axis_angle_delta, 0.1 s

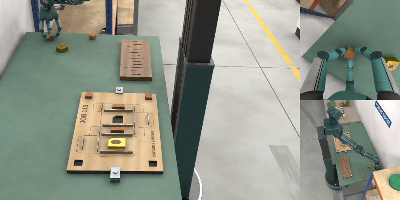R 543 -389 27, 0 0 -100, -35 94 0, 28, tips 0 -21 153, 20 11 153, -20 12 153. Base. Camera 170 1274 853, -7 -80 -59, -100 5 6

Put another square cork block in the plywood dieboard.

position: 0.0 0.0 0.0; gripper: 1.1; thumb: 0.0 1.0 -0.5; index: -1.5 -0.8 -0.7; middle: 1.6 -0.9 -0.7
base: 0.0 0.0 0.0
